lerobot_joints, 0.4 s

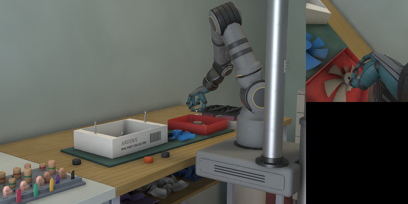R joints 141 -23 97 129 81 45 -98, 409 -174 84, 3 0 -100, 100 -1 3, 9, tips 15 24 91, 16 53 92, 6 38 52. Torso joints 457. Base. Camera -517 1225 385, 63 -76 -15, -77 -63 -1
{"j1.pos": 140.8, "j2.pos": -22.7, "j3.pos": 96.7, "j4.pos": 129.4, "j5.pos": 81.4, "j6.pos": 44.5, "j7.pos": -98.4, "grip.pos": 11, "thumb_x.pos": 14.7, "thumb_y.pos": 23.8, "thumb_z.pos": 91.0, "index_x.pos": 15.6, "index_y.pos": 52.8, "index_z.pos": 91.7, "middle_x.pos": 5.6, "middle_y.pos": 37.8, "middle_z.pos": 52.5, "t1.pos": 457.4, "forward.pos": 0.0, "left.pos": 0.0, "turn_left.pos": 0.0}

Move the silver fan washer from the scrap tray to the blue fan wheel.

{"j1.pos": 131.2, "j2.pos": -16.7, "j3.pos": 92.0, "j4.pos": 130.5, "j5.pos": 72.2, "j6.pos": 50.5, "j7.pos": -105.4, "grip.pos": 0, "thumb_x.pos": 15.5, "thumb_y.pos": 32.9, "thumb_z.pos": 87.3, "index_x.pos": 16.7, "index_y.pos": 44.3, "index_z.pos": 87.4, "middle_x.pos": 5.6, "middle_y.pos": 37.3, "middle_z.pos": 53.1, "t1.pos": 457.4, "forward.pos": 0.0, "left.pos": 0.0, "turn_left.pos": 0.0}
